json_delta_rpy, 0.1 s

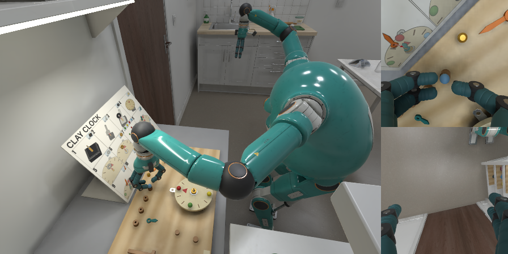R 386 -471 263, 0 0 -100, 0 100 0, 126, tips 0 -75 146, 12 74 147, -12 74 147. L 528 489 44, 4 8 -100, -57 -82 -9, 18, tips 0 18 129, 12 -17 130, -12 -17 131. Base. Camera 208 841 645, 30 -73 -61, -93 -36 -3

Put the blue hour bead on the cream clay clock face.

{"left": {"position": {"x": -0.1, "y": -0.4, "z": -4.7}}}
